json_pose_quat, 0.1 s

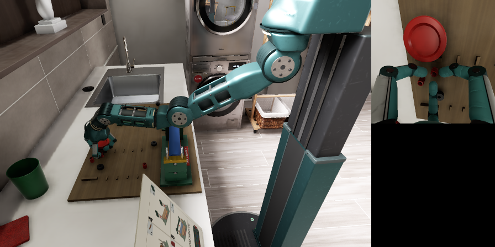R 712 -149 36, 12 -7 -99, -84 52 -14, 28, tips 0 -22 136, 19 11 136, -19 11 136. Base. Camera 408 619 672, -7 -83 -56, -99 10 -2
{"arm": {"position": [0.712, -0.149, 0.036], "rotation": [0.034, -0.485, 0.872, -0.059], "gripper": 0.028, "thumb": [0.000, -0.022, 0.136], "index": [0.019, 0.011, 0.136], "middle": [-0.019, 0.011, 0.136]}, "base": [0.000, 0.000, 0.000]}

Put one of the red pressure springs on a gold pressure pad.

{"arm": {"position": [0.713, -0.150, 0.017], "rotation": [0.036, -0.483, 0.873, -0.059], "thumb": [0.000, -0.022, 0.137], "index": [0.020, 0.011, 0.136], "middle": [-0.019, 0.011, 0.137]}}
